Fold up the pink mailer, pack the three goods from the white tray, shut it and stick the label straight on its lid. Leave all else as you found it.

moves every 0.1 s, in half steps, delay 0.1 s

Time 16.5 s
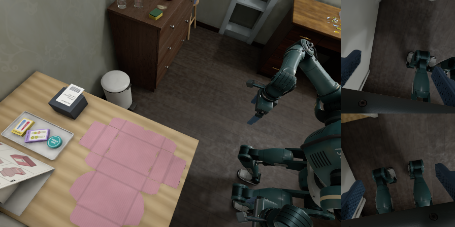C559 R613662357500600501536499593110e661619413 L584665250500600499536501593110e637613196

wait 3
B500499501
B501497503
B502495505
B503493506
B503492507
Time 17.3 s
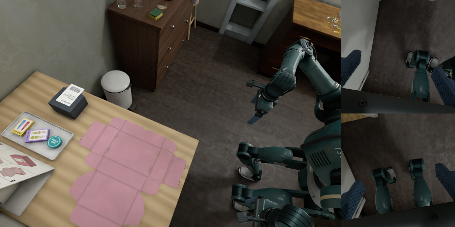C559 R613662357500600501535499594110e659619415 L585665251500600499535501594110e638613197

B503490508
B503489510
B504488512
B505486513
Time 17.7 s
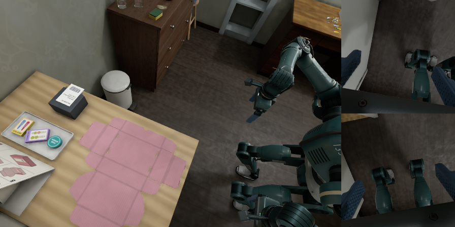C559 R612662359500600501532499595110e656619418 L587665252500600499532501595110e642613200

B506484514
B506483515
B507482517
B507480519
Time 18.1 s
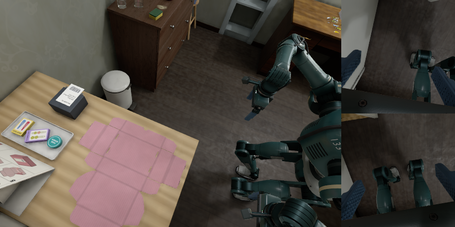C559 R609662363500600501528499596110e651619423 L589665254500600499528501596110e646613205

B508478520
B508477521
B509476522
B509474524
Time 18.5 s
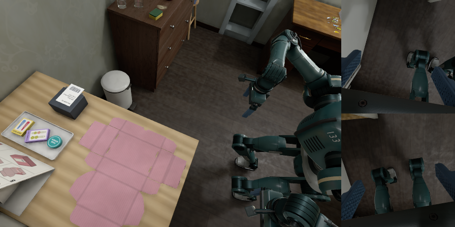C559 R607662366500600501523499597110e646619428 L592665257500600499523501597110e651613210

B510473525
B510472526
B511471526
B511470527
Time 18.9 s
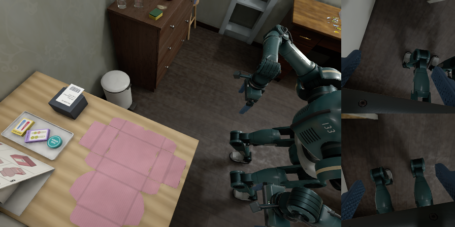C559 R602662371500600501515499599110e635619438 L596665261500600499515501599110e660613220

B512468529
B512467530
B512466531
B513466532
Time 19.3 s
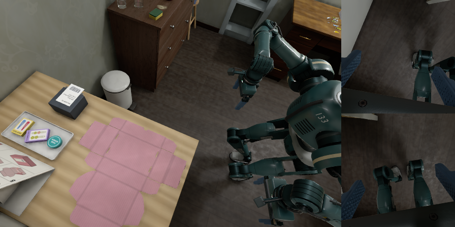C559 R597662377500600501507499600110e624619446 L600665267500600499507501600110e667613231

B513465533
B514464533
B514463534
B514462535
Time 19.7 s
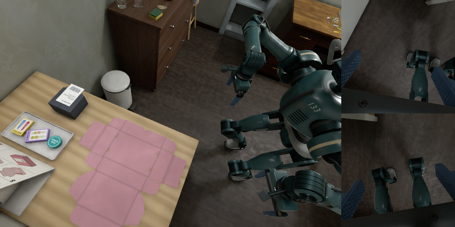C559 R590662382500600501497499600110e610619453 L605665273500600499497501600110e675613244

B514462536
B515461536
B515461536
B515460536
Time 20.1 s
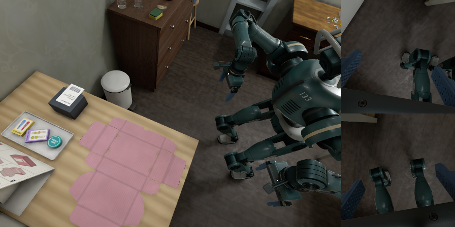C559 R584662386500600501488499599110e599619459 L608665279500600499488501599110e680613255

B515459537
B515459538
B516459539
B516459538
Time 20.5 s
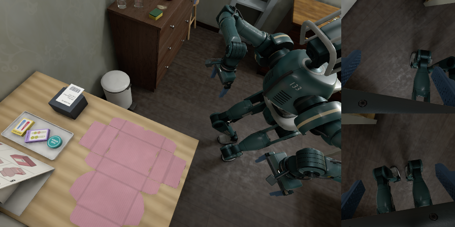C559 R574662392500600501476499597110e578619466 L611665288500600499476501597110e686613275

B516458538
B516457539
B516458539
B516458539
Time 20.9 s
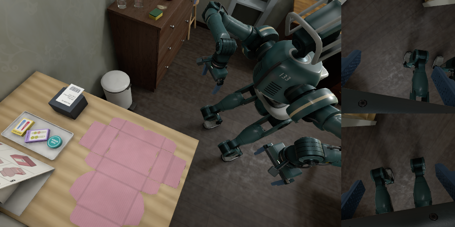C559 R566662395500600501466499594110e565619469 L613665295500600499466501594110e688613288

B516458539
B516458539
B516459538
B516458538
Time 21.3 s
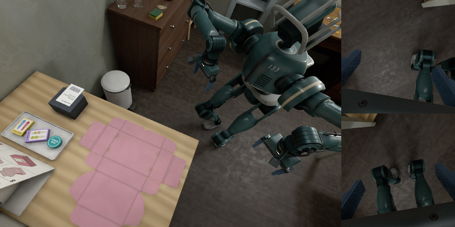C559 R555662397500600501455499589110e542619471 L615665305500600499454501589110e690613309

B515458538
B515459538
B515460537
B515460537
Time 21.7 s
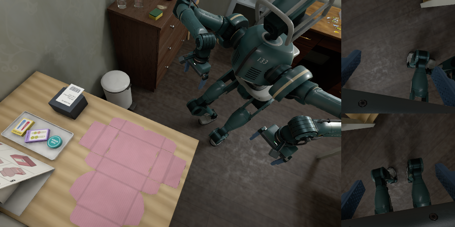C559 R545662399500600500445499583110e524619470 L615665314500600499445501583110e690613327

B515460537
B515461536
B515462535
B514463535
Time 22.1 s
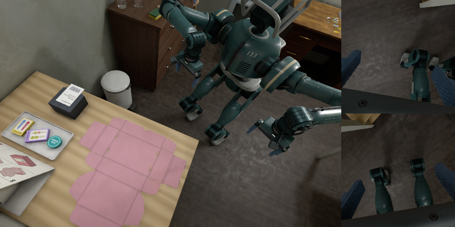C559 R536662399500600500436499577110e508619468 L614665322500600500436501577110e687613343

B514463534
B513464533
B513464533
B513465532
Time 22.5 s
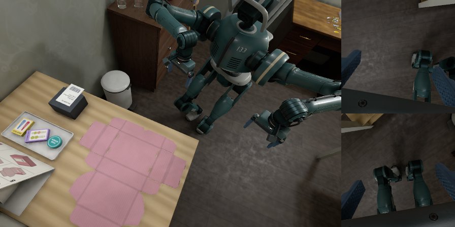C559 R527662398500600500429499570110e492619464 L613665329500600500429501570110e684613357

B513466531
B512468530
B512468530
B511469528
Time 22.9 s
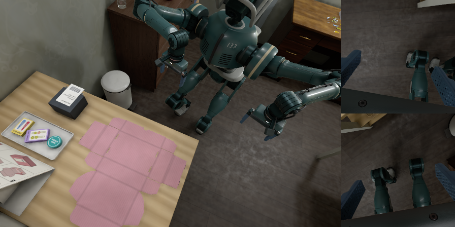C559 R520662397500600500423499564110e482619460 L611665335500600500423501564110e680613367

B511470527
B510472526
B510474525
B509475523
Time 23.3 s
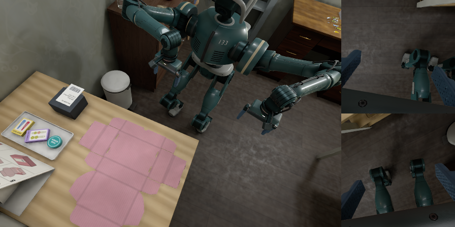C559 R513662395500600500418499557110e468619454 L609665342501600500418501557110e674613381

B509475522
B508477521
B508478520
B507480519
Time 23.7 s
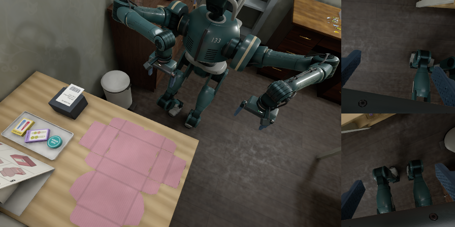C559 R508662394499600500415499552110e461619451 L607665346501600500415501552110e670613387

B507481517
B506482516
B506484515
B505486514
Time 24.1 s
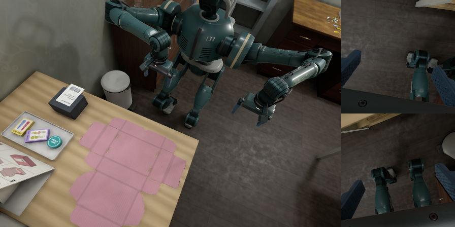C559 R503662392499600500412499548110e452619445 L605665350501600500412501547110e665613395

B504487512
B504489510
B504490509
B503492507
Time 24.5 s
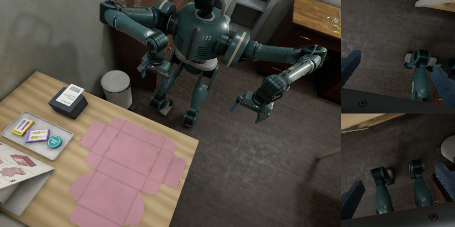C559 R500662390499600500410499544110e448619442 L604665352501600500410501544110e663613399

B502493506
B501495504
B501497503
hold
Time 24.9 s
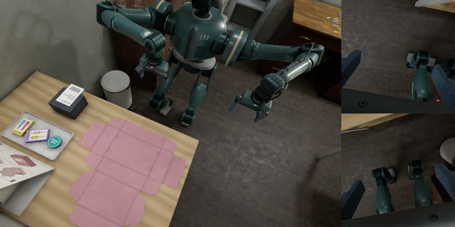C559 R499662390499600500410499543110e446619441 L603665353501600500410501543110e661613401

hold
hold
hold
R500496500 L500496500
R500482500e500482500 L500482500e500482500
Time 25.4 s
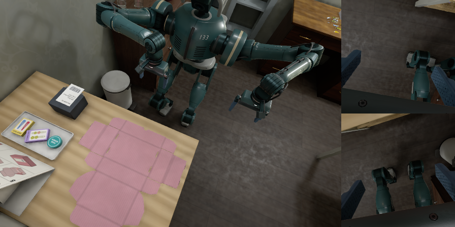C559 R499662390499600500410499543110e446619441 L603665353501600500410501543110e661613401

R500466500e500464500 L500464500e500464500
R500452500e500454500 L500452500e500454500
R500446500e503452501 L500446500e498452501
R500450500e502454499 L500450500e498454501
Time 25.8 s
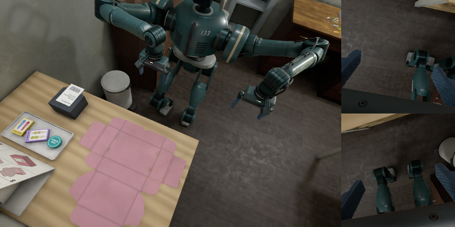C559 R499654390499600500410499543110e446613441 L603657353501600500410501543110e661607401

R500454500e500456500 L500454500e500456500
R500458500e500458500 L500458500e500456500
R500458500e500458500 L500460500e500458500
R500466500e498462501 L500468500e502462499
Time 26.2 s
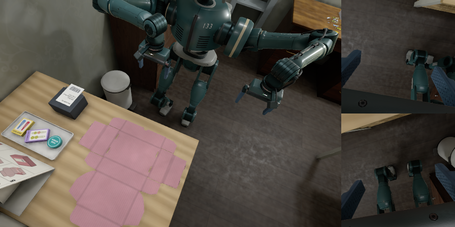C559 R499644390499600500410499543110e447603441 L603647353501600500410501543110e661597401

R500480500e497470499 L500480500e501472497
R500494500
L500500500
hold
